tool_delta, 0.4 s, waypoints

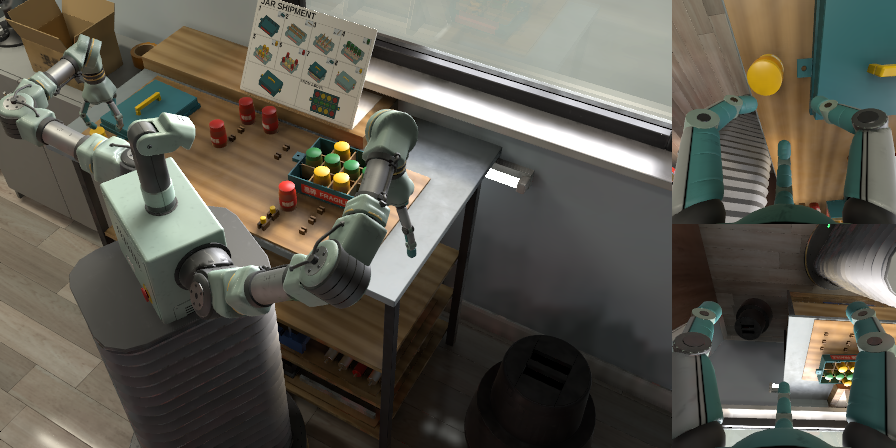R 80 1065 1027, 0 100 0, -53 0 85, 142, tips 0 -82 147, 71 41 147, -71 41 147. L -696 1333 1728, 1 100 0, 15 0 99, 69, tips 0 43 146, 37 -21 146, -37 -21 146. Base. Camera 2340, -2 72 70, 100 2 0

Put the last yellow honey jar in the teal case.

R500500500 L548499520500501494501t500500500i500500500m500500500 B500500500
